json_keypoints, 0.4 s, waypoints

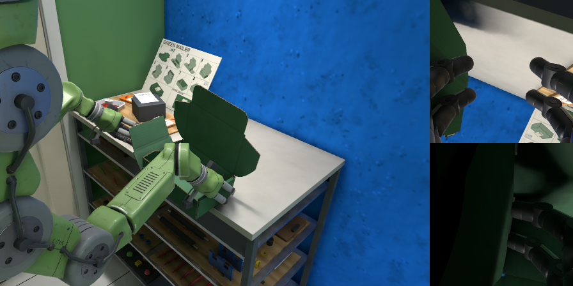R 609 -117 850, 67 -7 -74, 3 100 -6, 3, tips 19 -5 144, 18 15 141, -18 11 144, -18 -8 146. L 553 224 921, 70 -30 -65, 5 93 -38, 52, tips 18 34 146, 18 -34 146, -18 -34 147, -18 34 146. Base. Camera -6 -597 1459, 66 57 -49, 68 -73 6
{"right": {"points": [528.1, -108.9, 938.1, 608.7, -128.4, 850.7, 609.4, -105.1, 849.2], "thumb": [18.6, -4.7, 144.0], "index": [18.4, 14.7, 141.0], "middle": [-18.4, 11.0, 144.0], "ring": [-18.4, -8.1, 145.5]}, "left": {"points": [469.8, 260.0, 999.4, 555.0, 257.2, 907.5, 551.6, 190.4, 934.7], "thumb": [18.1, 34.0, 146.5], "index": [18.4, -34.2, 146.5], "middle": [-18.4, -34.1, 146.7], "ring": [-18.4, 34.1, 146.1]}, "base": [0.0, 0.0, 0.000]}

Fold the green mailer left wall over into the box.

{"right": {"points": [527.6, -108.6, 934.6, 607.8, -126.5, 846.7, 608.2, -106.5, 845.2], "thumb": [17.7, 9.4, 137.0], "index": [18.4, -5.3, 131.1], "middle": [-18.4, -11.3, 133.0], "ring": [-18.4, 24.5, 124.7]}, "left": {"points": [499.9, 203.7, 1027.7, 581.6, 193.5, 933.1, 578.5, 128.5, 965.3], "thumb": [18.1, 33.9, 146.2], "index": [18.4, -33.9, 146.4], "middle": [-18.4, -34.3, 146.6], "ring": [-18.4, 34.7, 146.1]}, "base": [-0.1, -0.1, 0.000]}
